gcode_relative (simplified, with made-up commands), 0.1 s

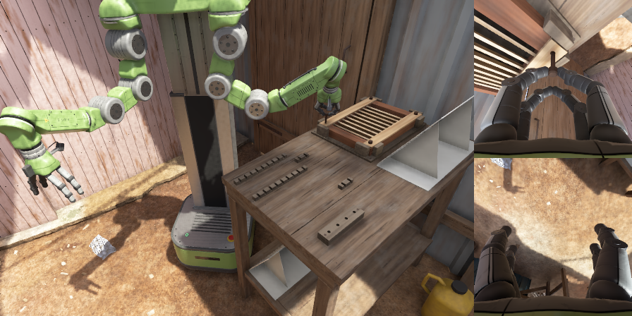R 543 -321 121, 0 0 -100, 15 99 0, 126, tips 18 -74 147, 18 74 147, -18 74 147, -18 -74 147. L -45 574 112, -47 5 -88, -9 -100 -1, 9, tips 19 12 146, 18 -13 146, -18 -5 146, -18 5 146. Base. Camera 1142 397 722, -79 -16 -59, -14 99 -7

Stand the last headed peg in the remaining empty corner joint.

T2 G91 G1 X0.0 Y0.1 Z-2.8 A0.0 B0.0 C0.0 S0.0
